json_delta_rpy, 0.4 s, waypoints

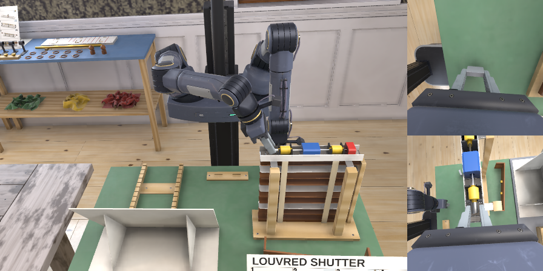R 592 176 337, 0 47 -88, 100 0 0, 20. L 377 222 47, 0 0 -100, 100 -8 0, 40. Base. Camera 1456 75 1019, -80 -9 -59, -7 100 -7

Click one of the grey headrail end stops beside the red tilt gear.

{"right": {"position": {"x": -18.7, "y": -43.6, "z": 30.5}, "rotation": {"roll": 0.3, "pitch": -0.3, "yaw": 0.0}, "grip": 0.42}, "left": {"position": {"x": 24.5, "y": 31.3, "z": 80.4}, "rotation": {"roll": 0.0, "pitch": 0.0, "yaw": 0.4}, "grip": 0.27}, "base": {"forward": 0.0, "left": -0.2, "turn_left": 0.0}}
